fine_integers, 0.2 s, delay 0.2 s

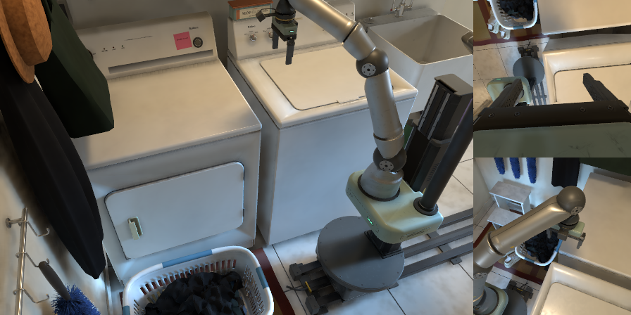R 356 -339 1190, 0 0 -100, 0 -100 0, 110. Base. Camera 905 785 1851, -23 -69 -69, -95 32 0
35621,-33895,119000,31416,-2,-1,11000,0,0,0

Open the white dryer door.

35621,-33895,119000,31416,-2,-1,11000,1256,-15,0
